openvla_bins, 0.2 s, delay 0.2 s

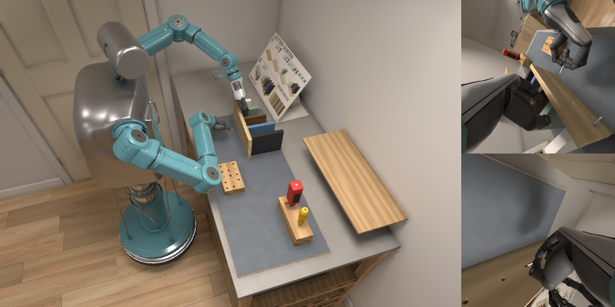R -5 -123 1542, 88 18 44, -37 -32 87, 0, tips 18 37 105, 19 52 107, 7 44 67. L 61 -230 1551, 30 54 79, -24 -76 61, 36, tips 15 -22 124, 21 -72 125, 4 -73 125. Base. Camera 1219, 0 -63 -78

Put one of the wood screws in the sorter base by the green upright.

126 119 143 121 137 102 0 128 128 128 128 128 128 128 128 128 128 128 128 128 128 128 96 128 128 128 128 128 128 128 128 128 128 128 128
